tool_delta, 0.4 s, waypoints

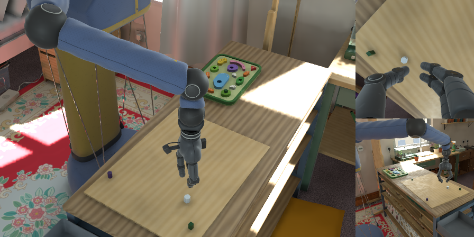R 48 1100 1061, 0 100 1, -23 -1 97, 25, tips 0 -25 176, 15 23 178, -15 23 178. Base. Camera 1185, 1 63 78, 100 -1 0

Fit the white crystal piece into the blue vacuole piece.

R513466512501500504499t500500500i500500500m500500500
